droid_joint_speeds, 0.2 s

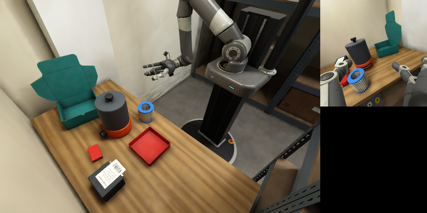R joints 75 48 -6 142 80 107 -111, 371 -342 218, 96 -21 -16, -25 -91 -33, 113, tips 0 -73 176, 30 125 157, 0 63 178, -30 125 157. Torso joints 839. Base. Camera 884 342 811, -46 -52 -72, -76 65 1

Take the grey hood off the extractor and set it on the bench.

[-0.89, -0.53, 0.06, 0.19, 1.21, -0.60, 0.56, 0.37, 0.000, 0.022, -0.001, 0.000, 0.000, 0.000, 0.000, -0.033, 0.000, 0.000, 0.000, 0.000, 0.000, 0.000, 0.000, 0.00]
